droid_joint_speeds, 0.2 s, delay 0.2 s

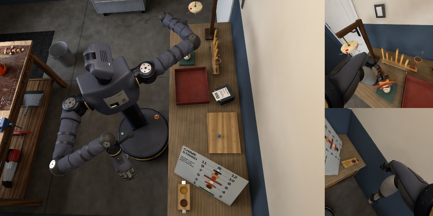R joints 93 31 -68 116 -115 105 -104, 497 -74 1263, 0 0 -100, 100 0 0, 96, tips 15 -12 123, 21 106 124, 4 106 125, -13 107 122, -28 104 102. L joints 87 96 100 97 -49 -101 -74, -231 632 1113, 40 14 -90, 32 -95 0, 0, tips 17 -36 124, 18 -55 126, 6 -45 63, -11 -43 56, -22 -42 50. Torso joints 821. Camera 783 125 2424, -39 7 -92, 43 90 -12

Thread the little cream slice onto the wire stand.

[0.00, 0.00, 0.00, -0.01, 0.00, 0.00, -0.01, 0.00, 0.000, 0.000, 0.000, 0.000, 0.000, 0.000, 0.000, 0.000, 0.000, 0.000, 0.000, 0.000, 0.000, 0.000, 0.000, 0.05, 0.00, 0.03, -0.01, 0.01, 0.07, -0.06, 1.00, 0.000, 0.000, 0.000, 0.000, 0.000, 0.000, 0.000, 0.000, 0.000, 0.000, 0.000, 0.000, 0.000, 0.000, 0.000, 0.000]
